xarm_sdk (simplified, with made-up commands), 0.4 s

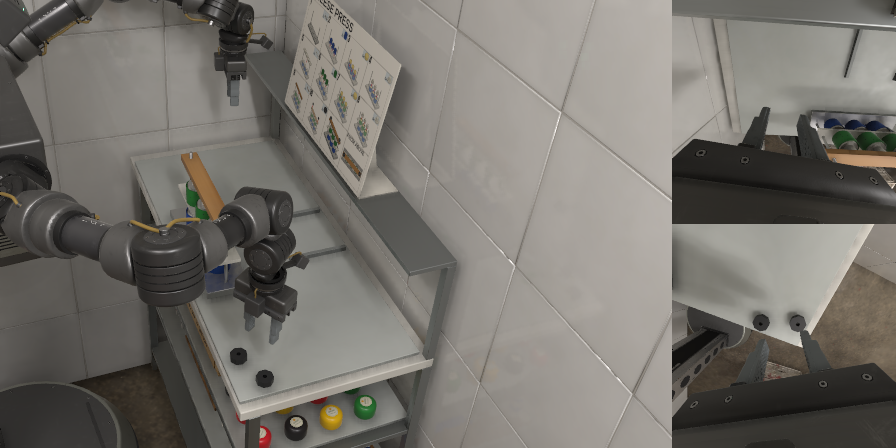R 429 -489 132, -2 4 -100, 51 -86 -4, 45. L 637 160 262, 0 0 -100, -24 -97 0, 39. Base. Camera -50 -1458 1219, 43 67 -60, 88 -47 9
right.set_servo_cartesian([428.9, -488.6, 131.5, -177.6, -0.2, 30.8])
right.set_gripper_position(349)
left.set_servo_cartesian([637.2, 159.6, 262.3, 180.0, -0.2, -14.1])
left.set_gripper_position(299)
base.move(0.0, 0.0, 0.0)

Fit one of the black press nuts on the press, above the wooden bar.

right.set_servo_cartesian([426.6, -516.0, 80.4, -180.0, -0.1, 39.6])
left.set_servo_cartesian([637.2, 159.8, 262.3, 180.0, -0.2, -14.1])
